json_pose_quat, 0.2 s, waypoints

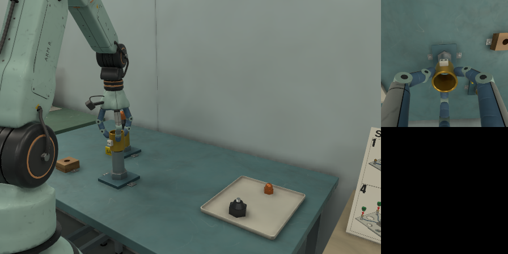R 396 149 1014, 0 1 -100, 62 79 1, 42, tips 0 -28 146, 25 15 146, -26 15 146. Base. Camera -324 -554 1349, 82 48 -30, 51 -86 1
{"arm": {"position": [0.396, 0.149, 1.014], "rotation": [0.000, 0.326, 0.945, 0.004], "gripper": 0.042, "thumb": [0.000, -0.028, 0.146], "index": [0.025, 0.015, 0.146], "middle": [-0.026, 0.015, 0.146]}, "base": [0.000, 0.000, 0.000]}

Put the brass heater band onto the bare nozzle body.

{"arm": {"position": [0.396, 0.149, 1.002], "gripper": 0.028, "thumb": [0.000, -0.013, 0.140], "index": [0.005, 0.003, 0.137], "middle": [-0.006, 0.003, 0.137]}}
